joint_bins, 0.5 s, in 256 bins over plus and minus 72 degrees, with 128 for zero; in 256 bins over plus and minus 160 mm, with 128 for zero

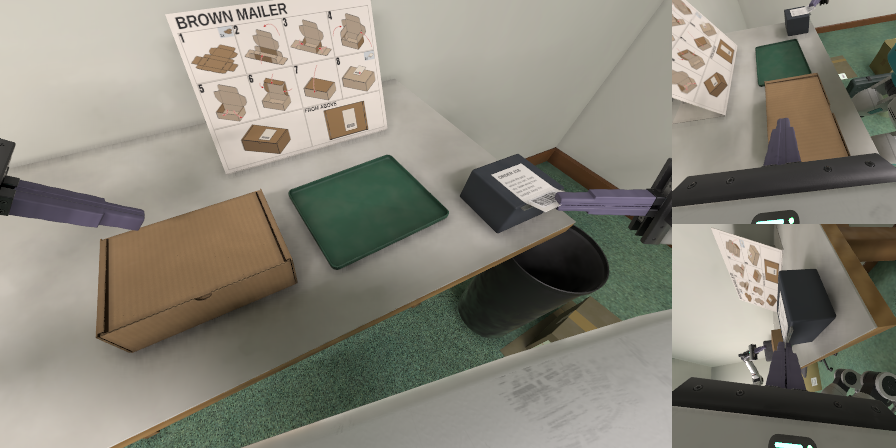R joints 42 98 -85 72 11 88 -24, 344 -474 887, 46 87 -19, -30 -5 -95, 0. L joints 66 67 -56 108 -64 71 -46, 450 179 938, 11 -70 -71, -99 -15 0, 0. Torso joints 271. Base. Head -16 52. Camera 142 -21 1233, 59 -17 -79, -27 -96 0

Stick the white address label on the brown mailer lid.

130 138 136 138 125 126 138 0 128 128 128 128 128 128 128 0 128 128 128 128 128 128
